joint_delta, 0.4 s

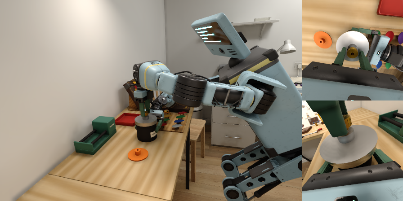R joints 108 -4 -84 63 -66 26 -45, 569 262 51, 9 93 -35, 100 -10 0, 103. L joints -35 137 80 89 105 -94 -145, 569 262 142, 1 0 -100, -16 -99 0, 40. Torso joints 294. Base. Camera 264 1026 479, 32 -89 -32, -95 -31 -6

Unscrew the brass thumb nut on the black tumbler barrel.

R500499501498501501499499 L494499507501496498346500
